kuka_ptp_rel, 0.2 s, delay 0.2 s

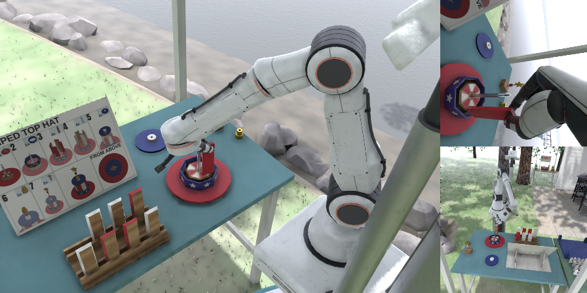R joints -32 14 123 -86 72 59, 529 53 1009, -12 -61 -78, 97 -25 5, 0, tips 21 52 176, 23 79 178, 9 64 89, -15 60 80, -31 60 73. Torso joints 573. Base. Camera -168 661 1857, 53 -51 -68, -66 -75 4

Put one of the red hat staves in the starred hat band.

PTP_REL {A1 -0.11, A2 -0.04, A3 0.08, A4 -0.22, A5 -0.03, A6 0.03}
